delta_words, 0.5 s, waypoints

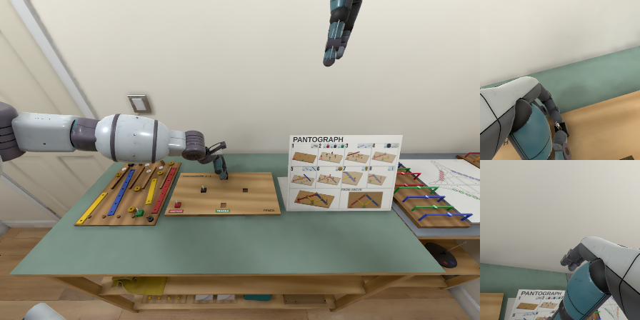R 208 42 433, 0 100 0, 45 0 89, 119, tips 21 -14 152, 30 130 154, 6 130 155. L -73 538 544, 35 92 -17, 6 -21 -98, 7, tips 25 -37 134, 28 -73 136, 9 -56 78. Base. Camera 570, 0 63 77, 100 0 0

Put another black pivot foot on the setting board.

R away 1 tipaway 0t500500500i500500500 L left 5 down 7 away 5 tipaway 1 tipleft 1 close 7t502485493i502514492m500500500 B500500500
